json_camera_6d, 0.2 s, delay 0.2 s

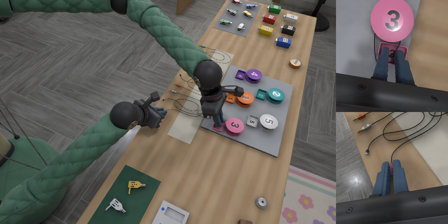R -22 0 915, 52 -6 85, 72 56 -41, 7. L 185 35 874, 31 71 64, -44 70 -57, 13. Camera 739, 3 -61 -79
{"right": {"position": [-0.022, 0.000, 0.915], "rotation": [0.454, -0.826, -0.335, 0.722, 0.561, -0.405], "gripper": 0.007}, "left": {"position": [0.185, 0.035, 0.874], "rotation": [0.846, 0.105, -0.523, -0.436, 0.701, -0.565], "gripper": 0.013}}

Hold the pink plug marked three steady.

{"right": {"position": [-0.022, 0.000, 0.914], "rotation": [0.454, -0.825, -0.335, 0.722, 0.562, -0.405], "gripper": 0.020}, "left": {"position": [0.172, 0.003, 0.845], "rotation": [0.846, 0.105, -0.523, -0.436, 0.701, -0.564], "gripper": 0.013}}
